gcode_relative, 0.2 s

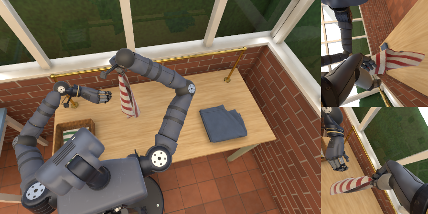R 505 -180 578, 6 -16 -99, 93 37 0, 0, tips 14 40 125, 21 49 125, 4 49 125, -12 47 122, -27 49 110. L 525 -65 407, 41 -72 -57, 86 50 -1, 40, tips 15 -19 124, 21 -75 126, 4 -74 125, -12 -75 122, -28 -77 109. Base. Camera -104 -151 1273, 46 -19 -87, -32 -95 3

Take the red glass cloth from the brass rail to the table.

T1 G91 G1 X0.0 Y0.0 Z0.0 A0.0 B0.0 C0.0 S0.6
T2 G91 G1 X1.4 Y9.6 Z0.1 A0.3 B5.1 C4.9 S40.5
